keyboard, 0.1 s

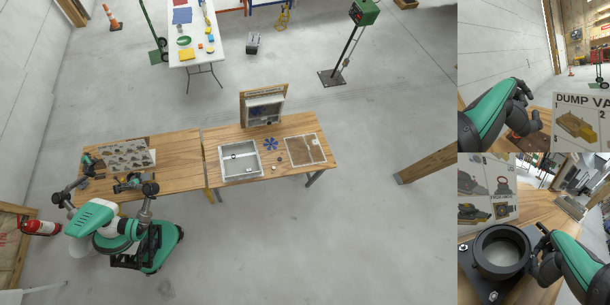R -905 1693 571, -3 98 20, 83 -9 55, 0, tips 17 39 104, 19 53 108, 7 45 63, -10 43 56, -23 42 51. L -1243 1485 748, -11 72 68, 71 54 -45, 13, tips 17 -27 106, 17 -67 108, 7 -44 74, -10 -40 66, -21 -39 60. Base. Camera 1757, -6 89 45, 100 7 0

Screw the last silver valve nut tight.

R> d1 r2
